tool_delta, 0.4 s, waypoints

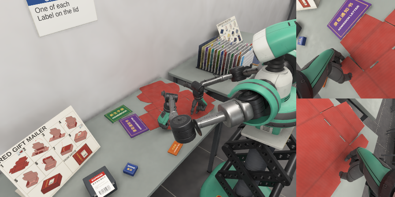R 262 902 1057, -31 91 -27, 70 41 59, 25, tips 15 18 124, 15 74 125, 6 43 74, -10 40 66, -21 40 59. L 73 903 946, 39 91 14, 85 -41 31, 26, tips 15 -19 124, 15 -75 125, 6 -44 75, -10 -40 67, -21 -39 60. Base. Camera 930, -3 59 81, 100 6 0

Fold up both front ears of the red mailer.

R500504509501499500511t500500500i499523500m500500500r500500499l500499499 L502502502500500500499i500502500m500500500r500501499l500500500 B500499500
